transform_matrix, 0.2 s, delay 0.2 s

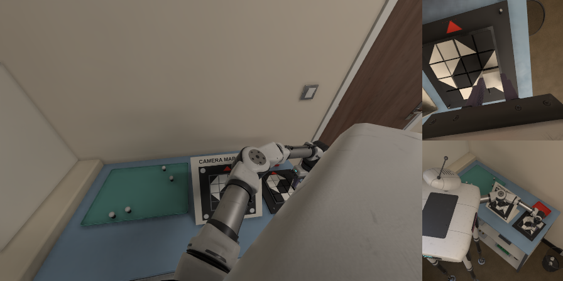R 280 -673 63, 0 0 -100, -55 -83 0, 35. Base. Head -40 37. Camera 236 -56 663, 61 -52 -60, -65 -76 0
matrix: 0.834 -0.551 -0.003 0.280 -0.551 -0.834 0.000 -0.673 -0.002 0.002 -1.000 0.063; gripper: 0.035
base: 0.000 0.000 0.000
head: -0.706 0.645

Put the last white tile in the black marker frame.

matrix: 0.834 -0.552 -0.002 0.280 -0.552 -0.834 -0.001 -0.673 -0.002 0.002 -1.000 0.046; gripper: 0.000
